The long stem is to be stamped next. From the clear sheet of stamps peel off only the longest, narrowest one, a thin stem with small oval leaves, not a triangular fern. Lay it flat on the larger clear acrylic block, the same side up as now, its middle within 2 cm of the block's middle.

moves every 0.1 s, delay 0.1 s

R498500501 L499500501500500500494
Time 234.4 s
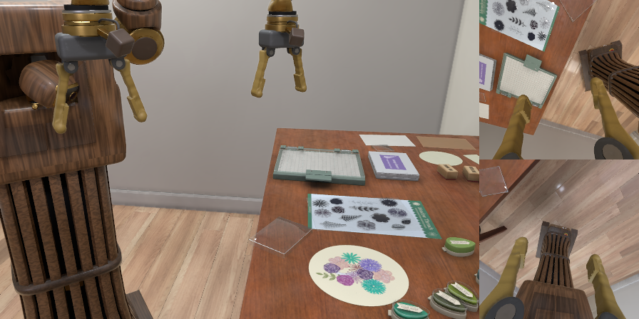C522 R449543394500600500413500450100e374488382 L522547465500600500413499451100e457449470

L501500500500501500500
L505502499500503500493
L511507495500506500500
R499499502 L520512491500510500494
L528520486500513501500
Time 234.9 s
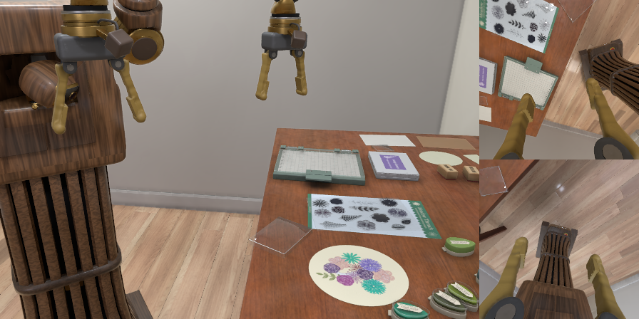C522 R449543394500600500413500450100e374488382 L524548464499600500411499454085e459449470

L537526481499516501494
L542531479499517500500
L545534477499517500494
L546537477499517500500e553551480
L545539476499517500494
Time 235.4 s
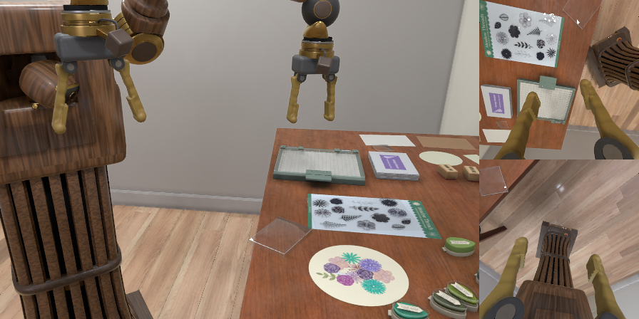C522 R449543394500600500413500450100e374488382 L540560455497600500403498475070e476458468

L544542477499517500500
L542543478499517500500
L540544480499517500500
L538545481499517499500
L532543484499514499500
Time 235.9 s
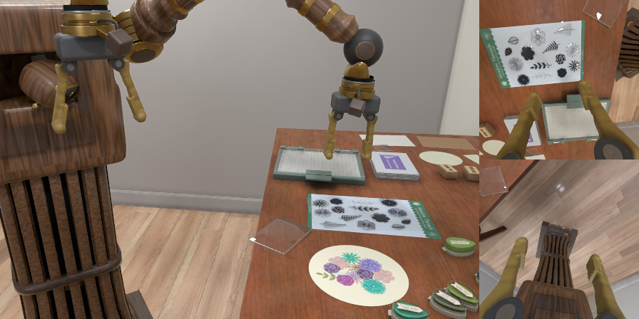C522 R449543394500600500413500450100e374488382 L558578445496600500400496500064e495479464

L526538488500511499500
L518529492499507499500
L511520495
L505512498
hold
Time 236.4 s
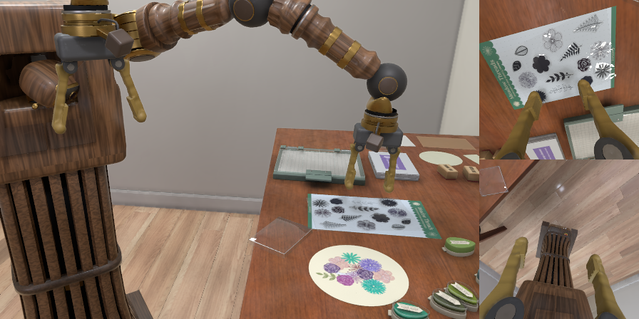C522 R449543394500600500413500450100e374488382 L568591440496600501401496513064e504499464

L499501501500500500500
hold
hold
hold
L497500501500501500491
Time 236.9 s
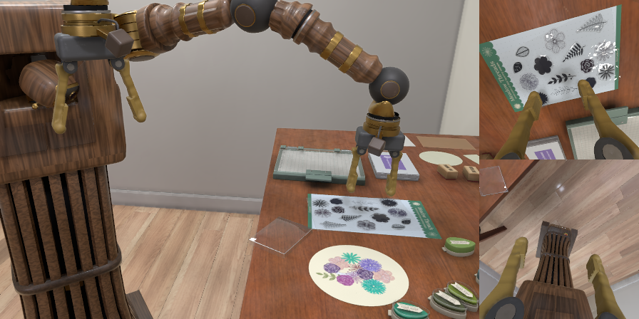C522 R449543394500600500413500450100e374488382 L569593440496600501401496513064e505501464

L496502499500502500484
L497508498
L498513498
L498515500
L497514501
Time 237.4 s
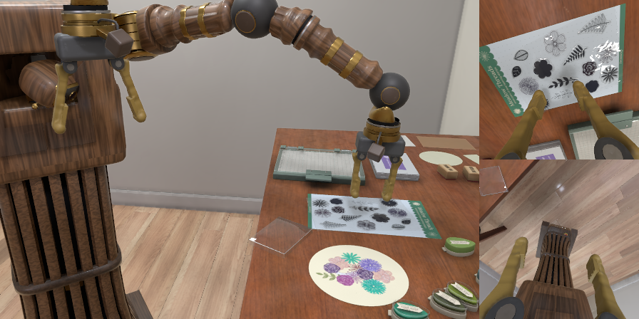C522 R449543394500600500413500450100e374488382 L569596439496600501401495515048e506504463

hold
hold
L497500502
hold
hold
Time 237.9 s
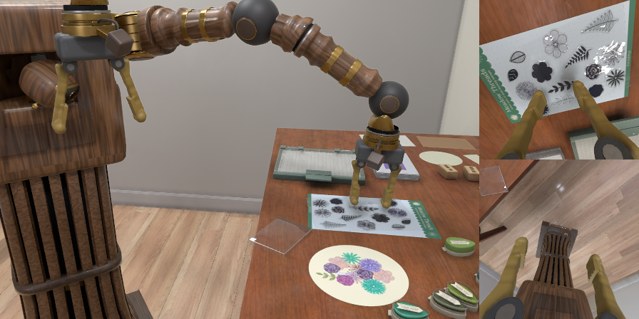C522 R449543394500600500413500450100e374488382 L569599438496600501401496515048e506507463

hold
hold
hold
L496497503
hold
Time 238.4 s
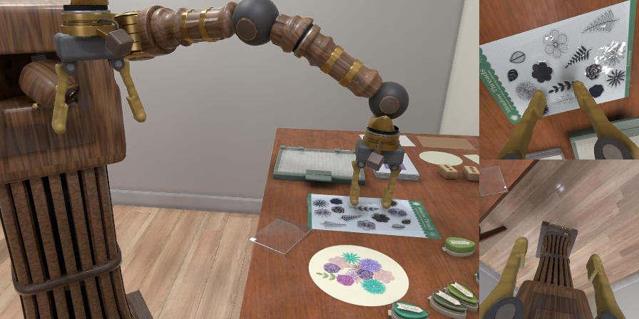C522 R449543394500600500413500450100e374488382 L569599438496600501401496515048e506507463

hold
hold
hold
L497499503
L497500503
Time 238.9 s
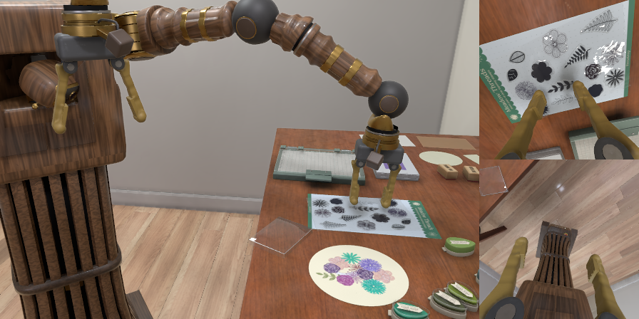C522 R449543394500600500413500450100e374488382 L569599439496600501401496515048e506507463

L497502503
L497503502
L496503502
L496503502
L497502502
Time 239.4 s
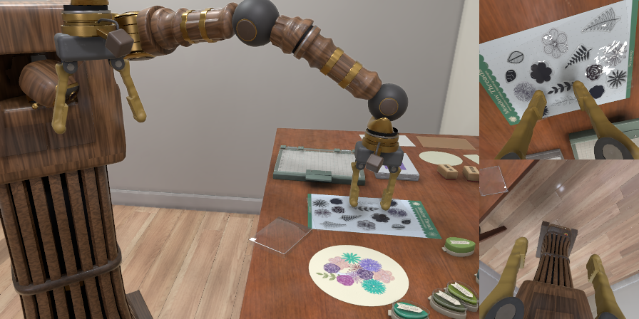C522 R449543394500600500413500450100e374488382 L569600439496600501401496515048e506508463

L497503502
L497502503
R498500501 L497498502
R499500501
L497498503
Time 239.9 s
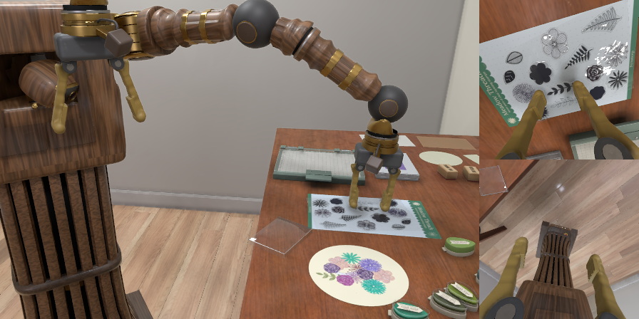C522 R449543394500600500413500450100e374488382 L569601439495600501401495515048e506509463

hold
hold
hold
L497499502
L497501502
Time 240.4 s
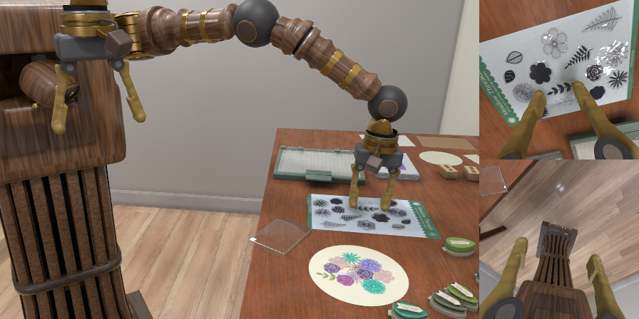C522 R449543394500600500413500450100e374488382 L569601439496600501401496515048e506508463

L497503502499500499500
L497505502
L497506502499500499496
L496507502
L496507502500499499495
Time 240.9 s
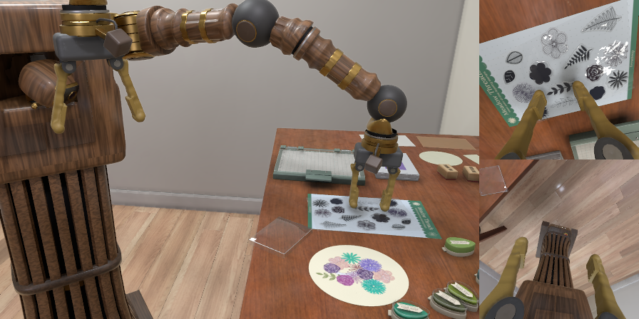C522 R449543394500600500413500450100e374488382 L568601439496600500401496515045e506509463

hold
hold
L496507502500499500496
hold
hold
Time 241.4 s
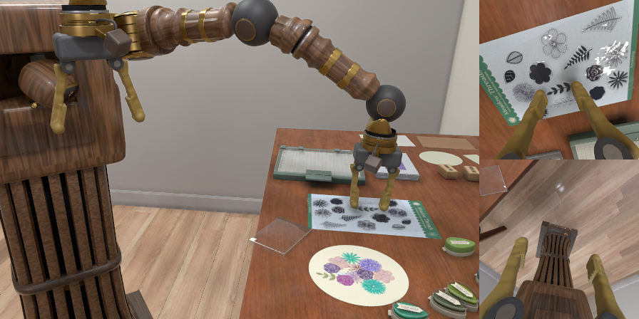C522 R449543394500600500413500450100e374488382 L568601439497600500401497515043e506508463

L496509503500500501500
L496511503500500502500
hold
hold
hold
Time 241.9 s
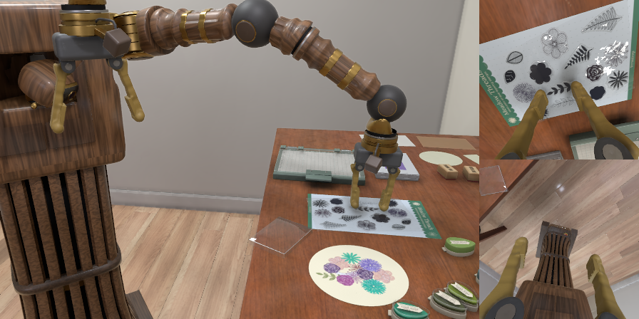C522 R449543394500600500413500450100e374488382 L569601439496600500401496515042e507509463

hold
L496510503501500502504
hold
L496509503
hold
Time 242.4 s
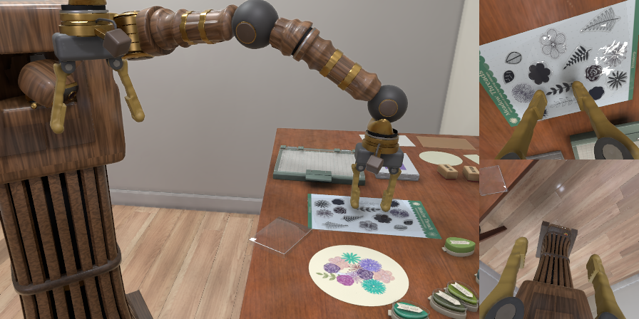C522 R449543394500600500413500450100e374488382 L569601438496600500401496515045e507509463

hold
L495509504500499502495
L494509505
hold
L494509505
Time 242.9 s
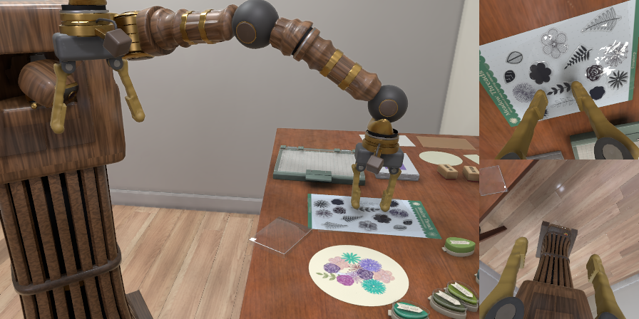C522 R449543394500600500413500450100e374488382 L569601438496600500401496515042e507509463

L494509505501500502500
hold
L494509505501500502496
hold
hold
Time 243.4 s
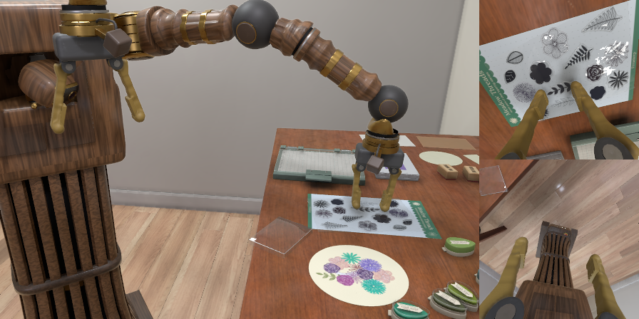C522 R449543394500600500413500450100e374488382 L569601438496600500401496515039e507509463

L494509505500500502503
hold
hold
R500500501 L499500502500500500500
hold
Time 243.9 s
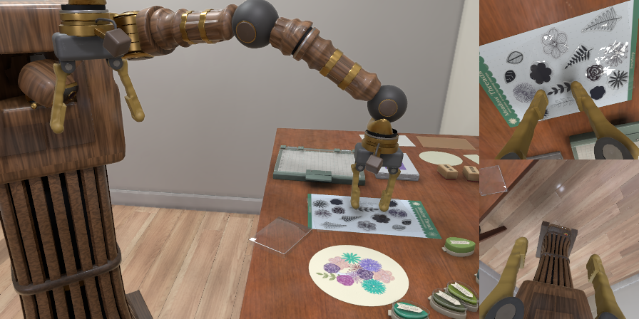C522 R449543394500600500413500450100e374488382 L569601438496600500401496515041e507509463

hold
L496500503
hold
hold
L496498503
L496497503501500501503
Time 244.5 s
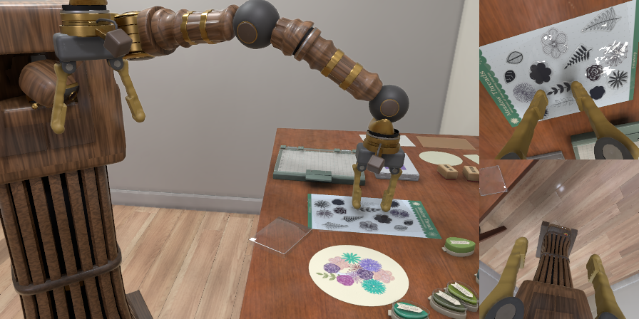C522 R449543394500600500413500450100e373488382 L569601438496600500401496515042e507509463

hold
L497498502501500501500
hold
L496499502500499501500
hold
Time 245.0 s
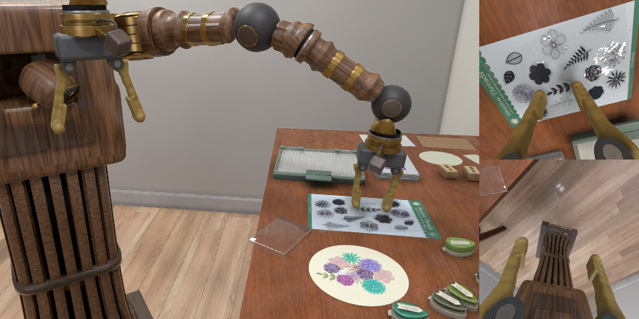C522 R449543394500600500413500450100e373488382 L569601438494600501401494515045e507511463

L496498503
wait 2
L496500503
L496501503
L496503503
L495504503
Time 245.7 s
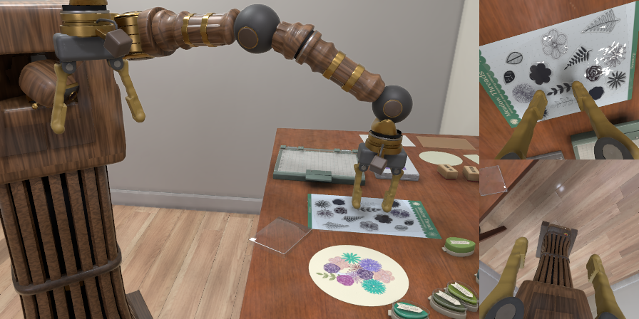C522 R449543394500600500413500450100e373488382 L569601438494600501401494514045e507511464

hold
L495504503
hold
hold
L496505503500500500500
R500500501 L496506503500500499500
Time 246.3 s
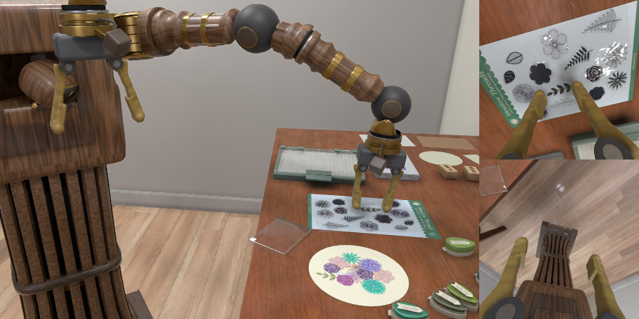C522 R449543394500600500413500450100e373488382 L569601438495600501401495514045e507511463

L496508503
L496510503500500498500
hold
L496511503
hold
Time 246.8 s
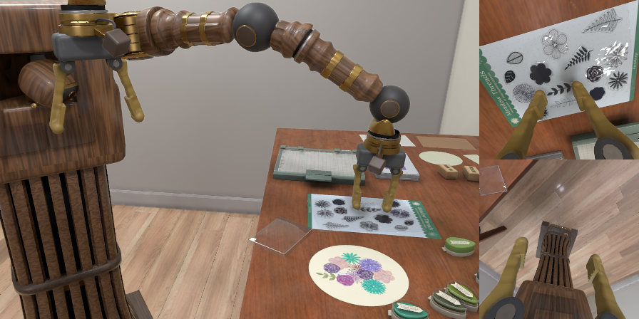C522 R448543394500600500413500450100e373488382 L569601438496600501401496514045e507511463

L496511503500500499500
hold
hold
L496511503500500499496
hold
hold
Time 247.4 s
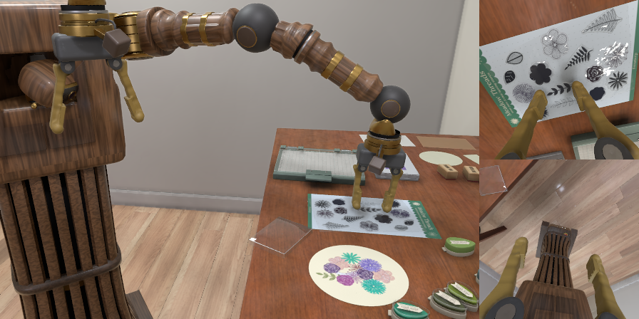C522 R448543394500600500413500450100e373488382 L569601438496600500401496514045e507511463

hold
L496511503
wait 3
L495513503500500501500
L495515503
hold
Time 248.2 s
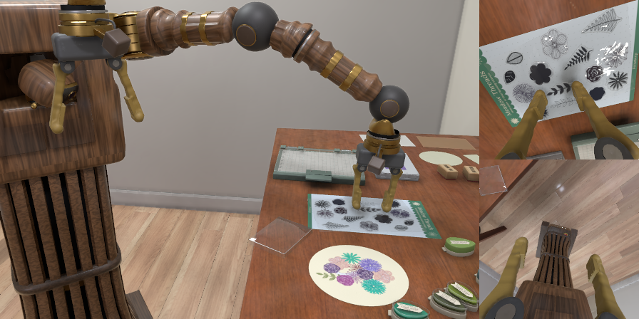C522 R448543394500600500413500450100e373488382 L569601438496600500401496514044e507511463

hold
L495515503501500501500
hold
hold
hold
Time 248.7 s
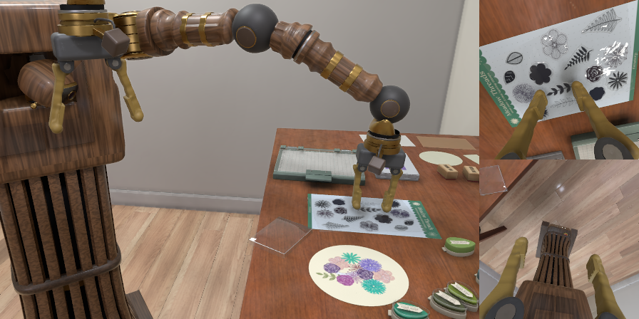C522 R448543394500600500413500450100e373488382 L569601438496600501401496514044e507512463

hold
L495515503500500500500
L495515503500500499500
L496515503499500498500
L496514503500500497500
L496514503500500496500
L497514503500500496500
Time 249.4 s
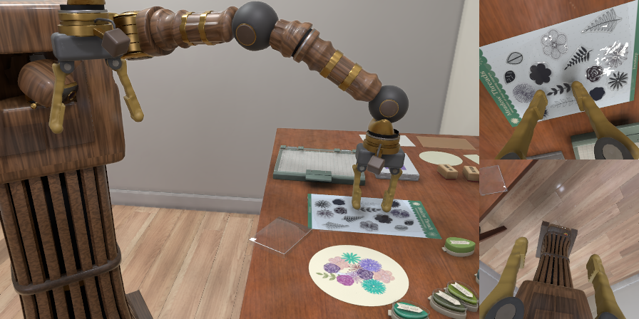C522 R448543394500600500413500450100e374488382 L569601438497600500401497514044e507510463

L497514503500500496500
L497514503500500496500
L498514503500500496500
hold
hold
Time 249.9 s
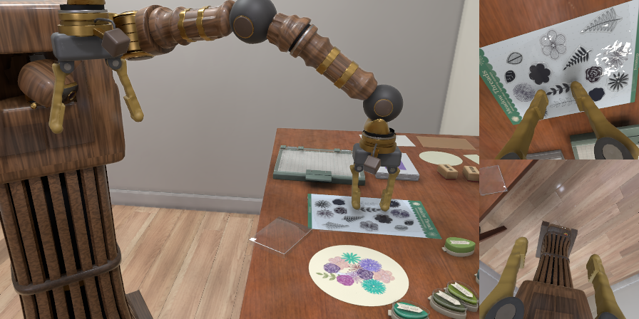C522 R448543394500600500413500450100e374488382 L569601438501600500401501515041e506507462

hold
hold
R501501501 L499501502500500500500
hold
hold
hold
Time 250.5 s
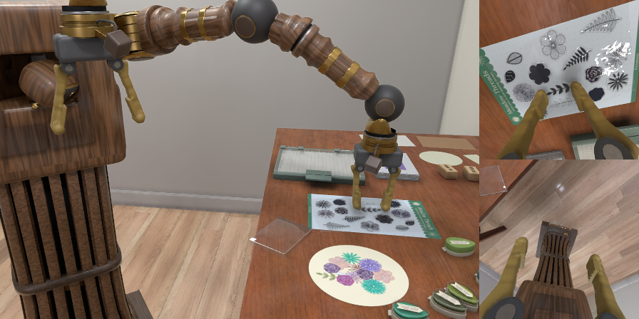C522 R449543394500600500413500450100e373488382 L569601437500600500401500515040e506506463

hold
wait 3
L498500503
L498499503500499499500
L498498502499497499500
L498497502498495498500
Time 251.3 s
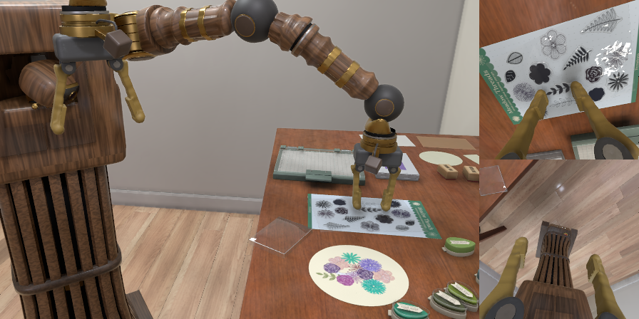C522 R449543394500600500413500450100e373488382 L569601438501600500401501514041e506506462

L498496502497491498500
L498494502496487497496
L498493501495484496500
L498492501495481496497
L498492501494479495500
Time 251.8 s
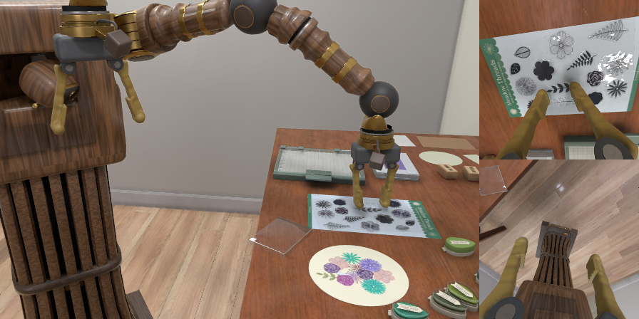C522 R449543394500600500413500450100e373488382 L569599437505600495400505498034e505502463

L498492501494478495497
L498491501493478495500
L497490501493478495500
L496490501493478495500
L495490501494478495495
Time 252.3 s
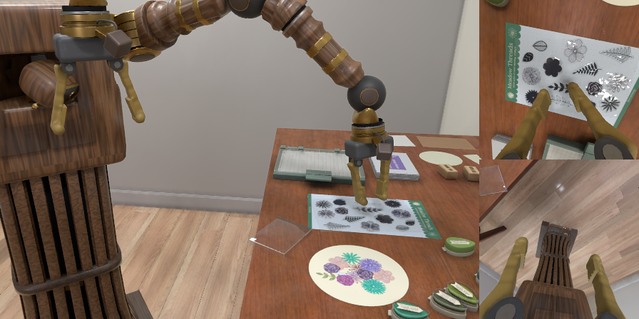C522 R449543394500600500413500450100e373488382 L569596437514598489406510467031e502495463

L493491501494477495500
L492492501493477496497
L490494501493477496500
L490497501493478495500
L491499501494478495500
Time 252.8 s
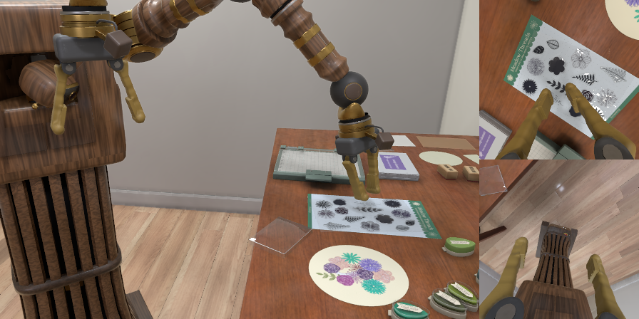C522 R449543394500600500413500450100e373488382 L566593436525596486423511437023e498487462

L491502501494478495495
R499499501 L493503502494478495500
L494504502493478495500
L495504503493477495500
L497504503493477495500
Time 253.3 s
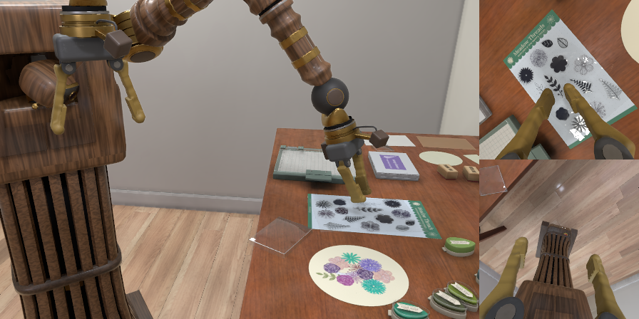C522 R449543394500600500413500450100e373488382 L563595436536592487447508416018e495484459

L498504504494478496500
L498505505494479496500
L499504505495481496500
L499504505495484496500
L499503505496488497500
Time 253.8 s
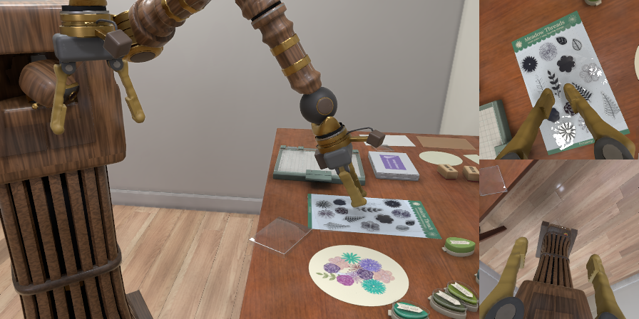C522 R449543394500600500413500450100e373488382 L563597436544589491475503403018e493485455

L499502505497491498500
L499501505
hold
hold
L499500505500499500500
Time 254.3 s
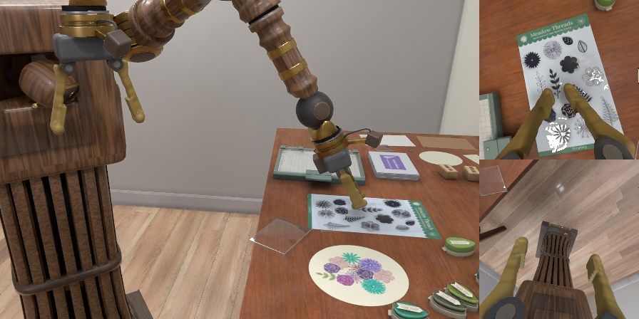C522 R449543393500600500413500450100e373488382 L563598436547588493485500401018e492486454

hold
hold
hold
L500502504
L501504503500499500500
L500506503
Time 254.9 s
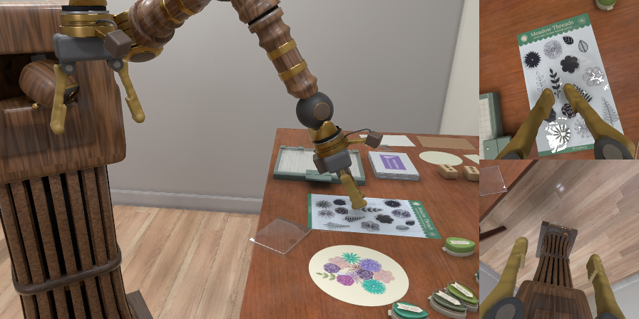C522 R449543394500600500413500450100e373488382 L563598436547588493485500401018e491487453

L500507503
L500507504
L500509505
L499510505
L498513505
